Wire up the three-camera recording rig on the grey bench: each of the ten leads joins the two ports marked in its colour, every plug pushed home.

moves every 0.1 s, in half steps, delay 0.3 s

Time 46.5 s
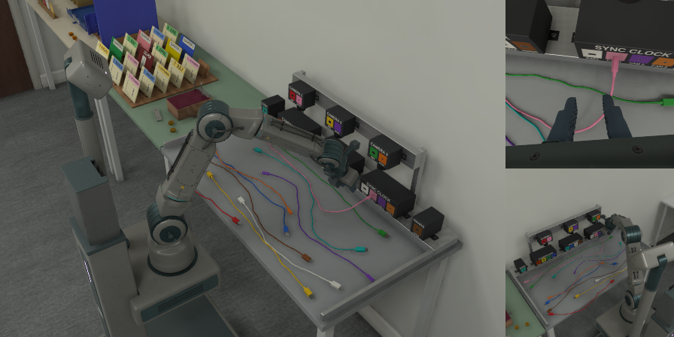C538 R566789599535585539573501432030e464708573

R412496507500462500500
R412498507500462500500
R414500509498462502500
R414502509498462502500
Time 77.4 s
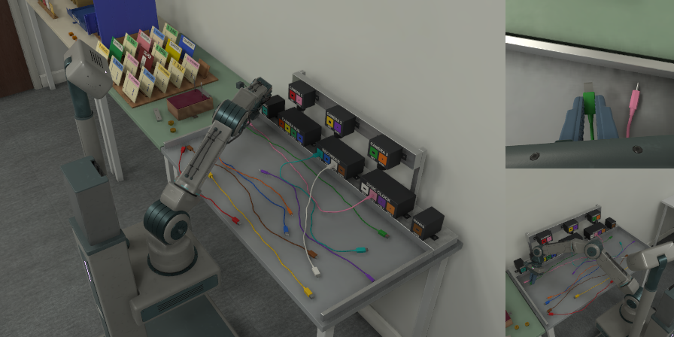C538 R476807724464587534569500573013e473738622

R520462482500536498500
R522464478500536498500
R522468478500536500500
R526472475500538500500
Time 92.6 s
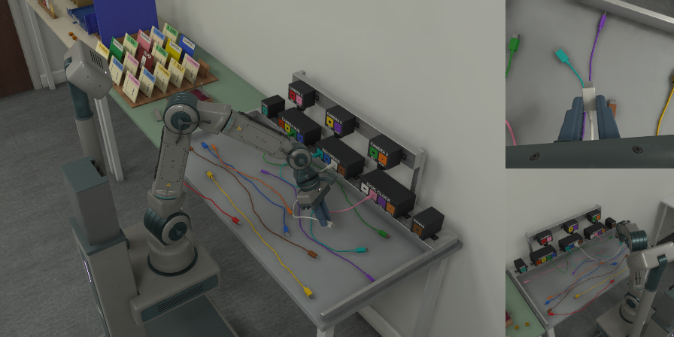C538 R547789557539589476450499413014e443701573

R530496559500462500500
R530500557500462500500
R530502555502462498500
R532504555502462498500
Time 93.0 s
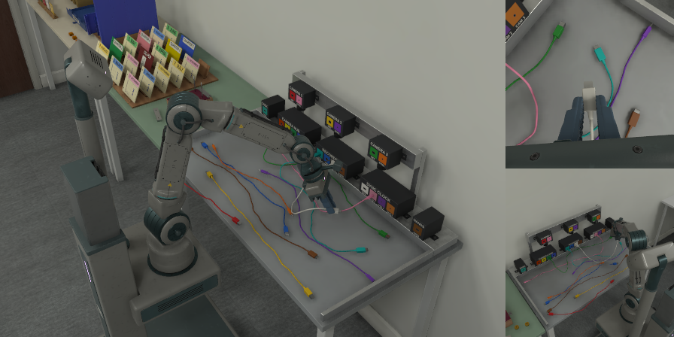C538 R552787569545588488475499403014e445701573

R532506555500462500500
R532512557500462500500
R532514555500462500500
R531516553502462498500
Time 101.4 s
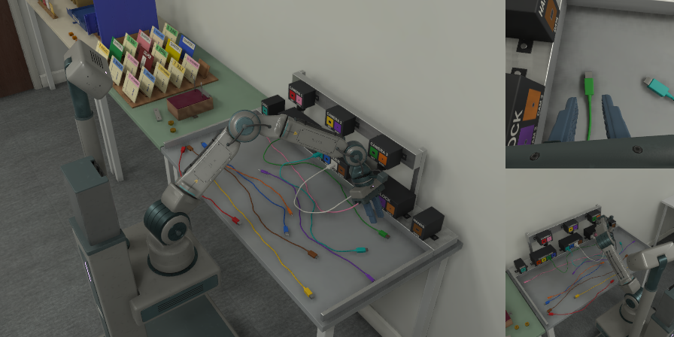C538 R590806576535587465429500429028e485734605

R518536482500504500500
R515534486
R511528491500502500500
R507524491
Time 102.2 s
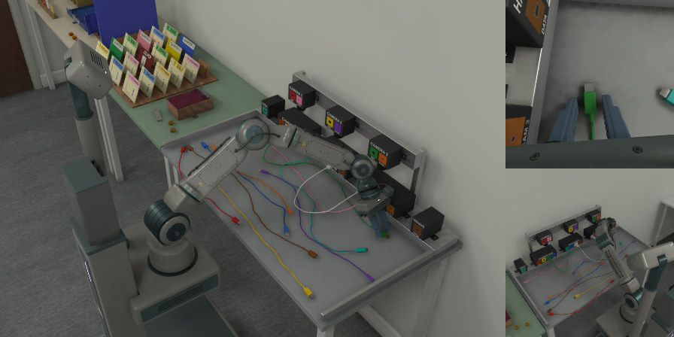C538 R595817571534587463427500432028e492741603

R502508496500500500472
hold
hold
hold
hold
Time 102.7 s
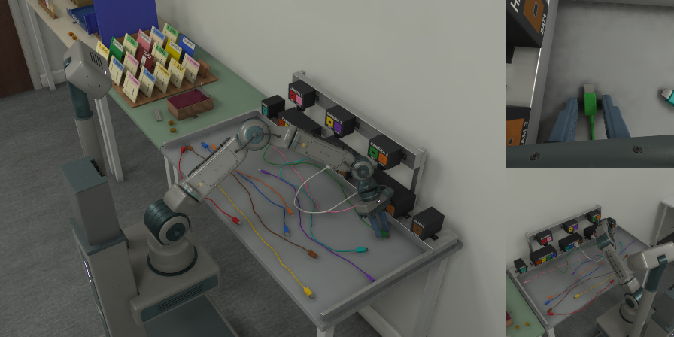C538 R595817571534587464427501432028e492741603

hold
hold
hold
hold
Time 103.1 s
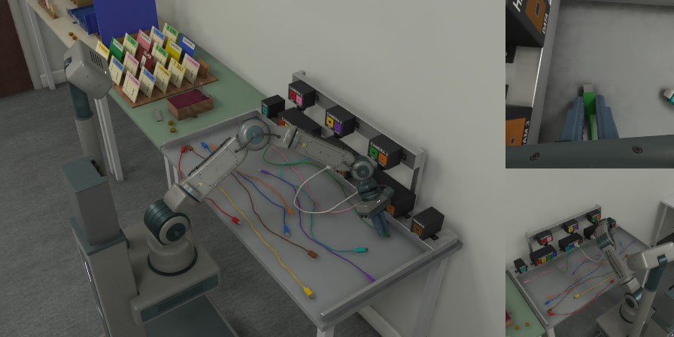C538 R595817572535587464427501432013e492741603

hold
R497502494
R498494496498500502500
R496474498498494502500
R495452507500486500500
R489438511500478500500
R487436513500470500500
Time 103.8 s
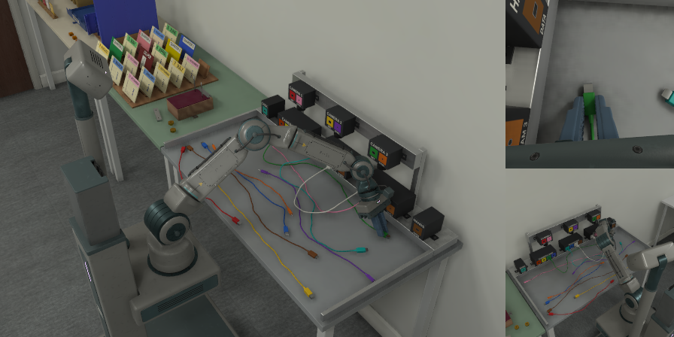C538 R595817571534587464427500432013e492741603

R487438513500464502500
R485440512500464502500
R485444512500464502500
R483442514502464500500
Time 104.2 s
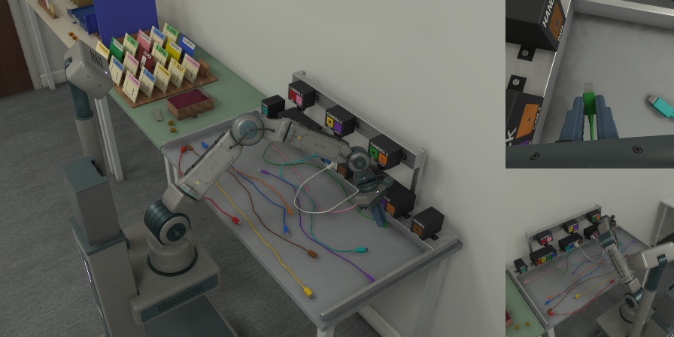C538 R593806573539586469438500422013e486732600

R481444516502462500500
R478444518500462500500
R478446518500464502500
R478448520500464502500
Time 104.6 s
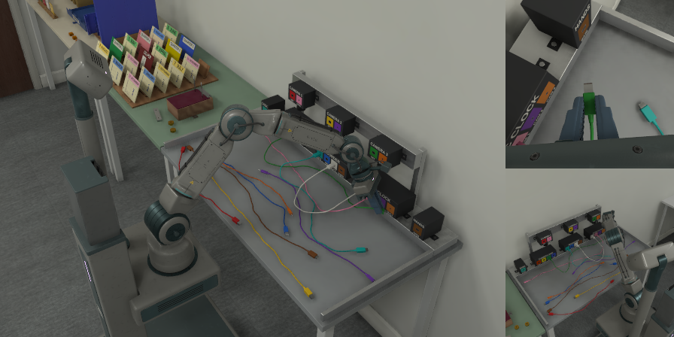C538 R590793575546587480461500408013e478722592

R476450521502464502500
R474450523502462502500
R474450523500462500500
R475452527500464500500
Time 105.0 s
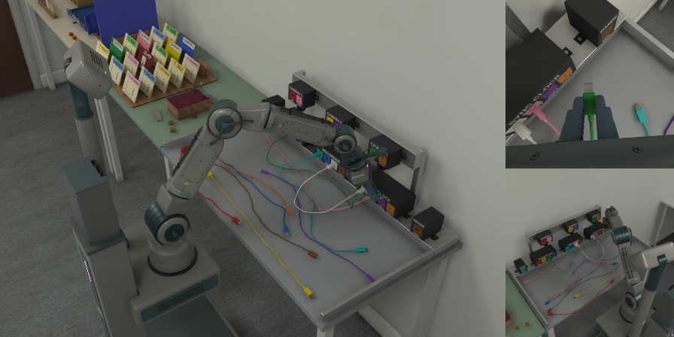C538 R586782579549587493486499401013e471714584

R475454529500464500500
R475454533500464502500
R475458535500462502500
R478464542502464500500
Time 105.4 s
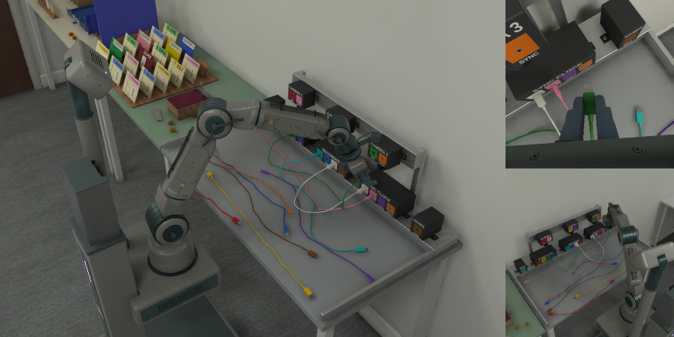C538 R580771584549587506513499401013e464709578

R486472546502466500500
R497484551500470500500
R511500549500478502500
R521510544500486500500
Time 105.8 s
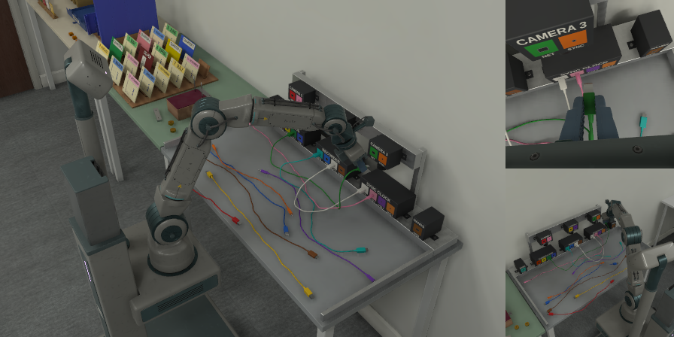C538 R575763590546587517536499407013e461707574

R523512528
R516510517
R509504507
R504502504
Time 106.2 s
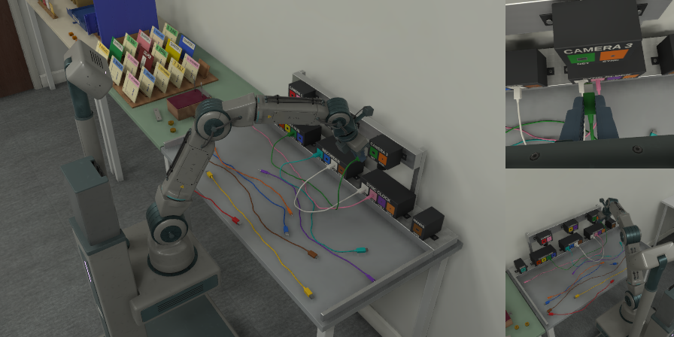C538 R576761601542587526554499416013e465709575

hold
hold
R504500502
R507500505
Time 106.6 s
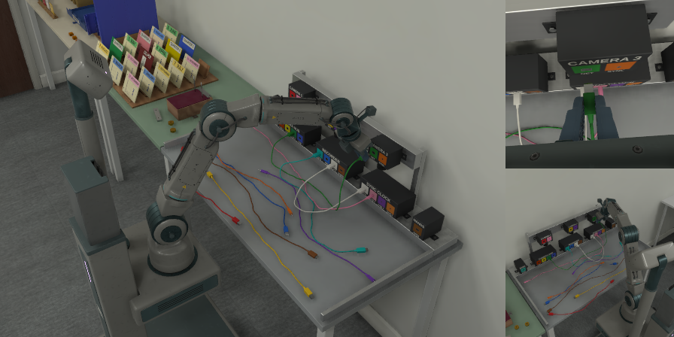C538 R578763604542587526554499416013e467710576

R511500507
R511500509
R511500509
R511500509
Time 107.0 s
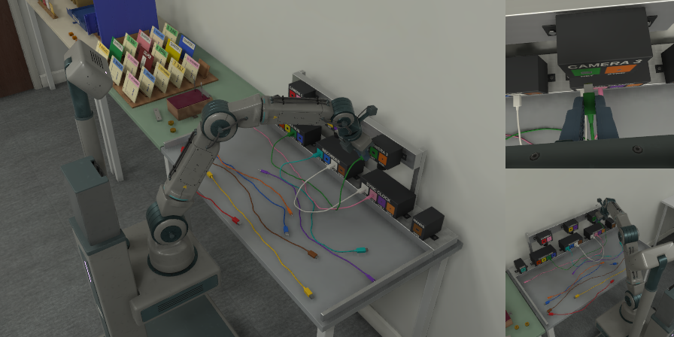C538 R579763604542587526554499416013e468710577

R513500509
R515500509
R515502509
R515500509
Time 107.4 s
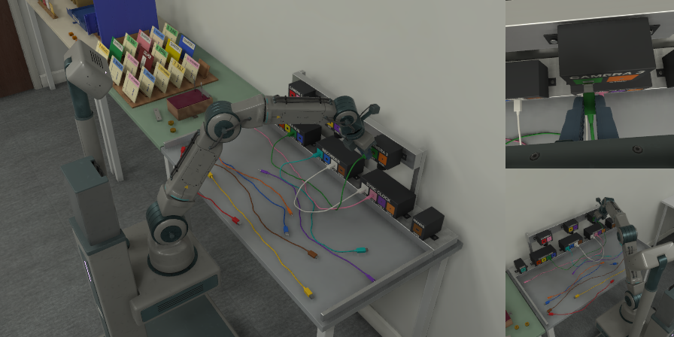C538 R582763606542587526554499416013e470712578

R513500507502500498500
hold
hold
R517504510
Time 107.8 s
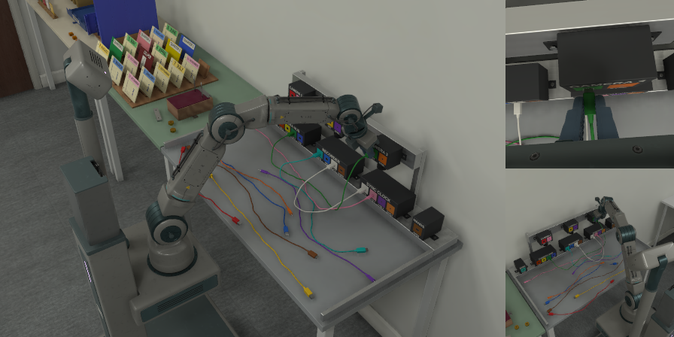C538 R583763607541587526554500416013e473714579

R523504514
R523506514
R515504509
R509502505
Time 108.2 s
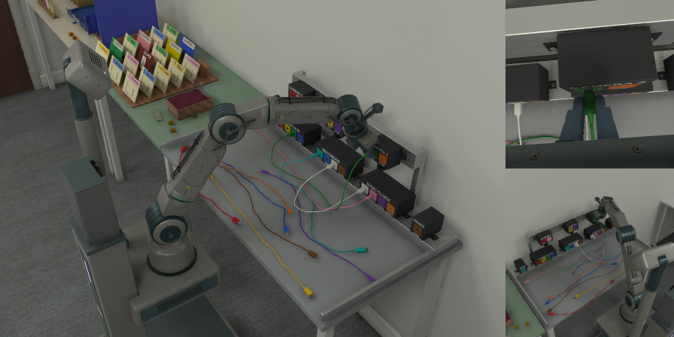C538 R584763607541587526554500416013e474714579

R500500500
hold
R500500500
hold
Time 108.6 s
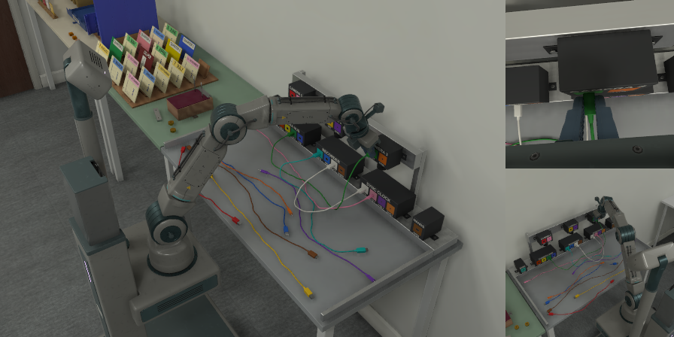C538 R584763608541587527554500416013e474715579

R500500498
R500500498500500500510
hold
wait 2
R500498500
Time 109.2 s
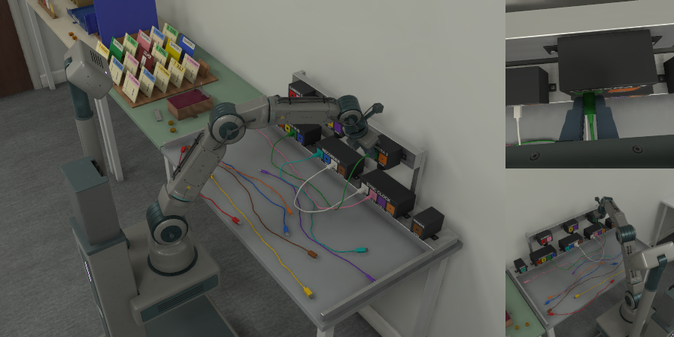C538 R584763608542587527554500416021e473714579

R498492498
R493486495
R485472489
R478460482500502500503
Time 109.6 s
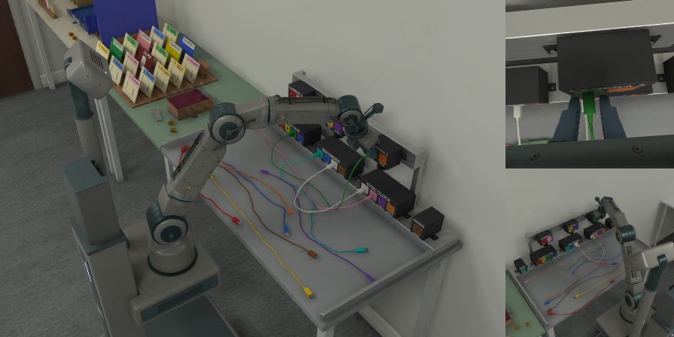C538 R584762608542587527554500416023e473714579

R475460466500508500500
R473472450500516500500
R476492438500526500500
R481508434500532500500
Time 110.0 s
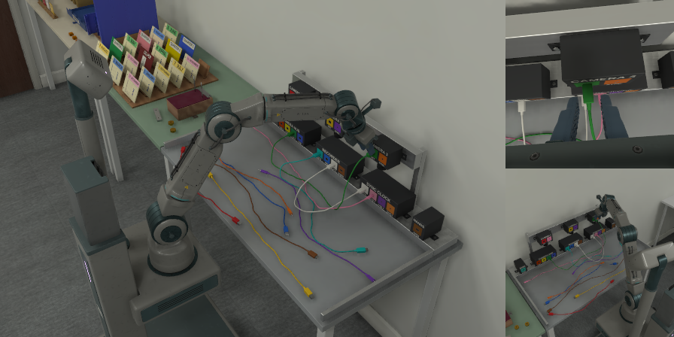C538 R581756605543587526553500415026e470712577

R485522433500536500500
R489528433500538500500
R489530433498538500500
R491534433498538500500e485494508
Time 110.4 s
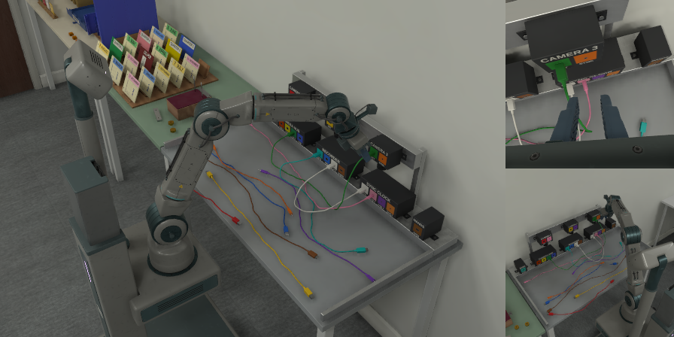C538 R577756592547587518536500407026e463708575

R491534435500538500500
R491534435500538500500
R491538435500538500500
R492540437498538500500
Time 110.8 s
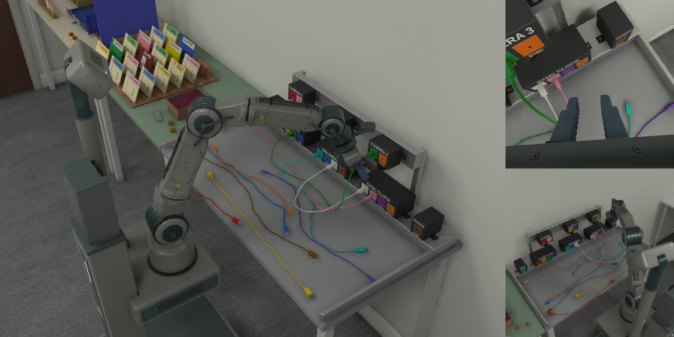C538 R575762578550587504509500400026e459706575

R494540438498538500500
R496540438500538500500
R494542438500538500500
R494542440498538500500
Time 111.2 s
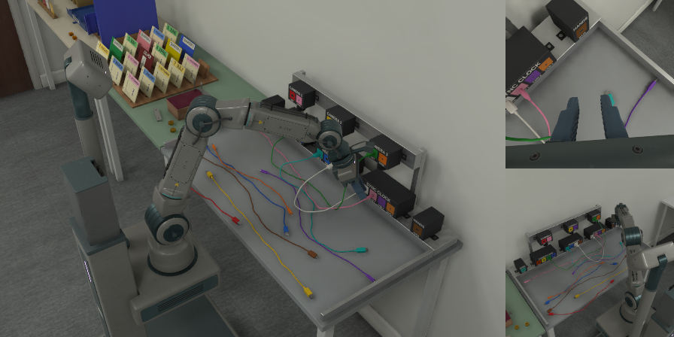C538 R573770565549587491482500402026e458706576

R494544442498538500500
R496548442500538500500
R498548444500538498500
R499550446500538498500
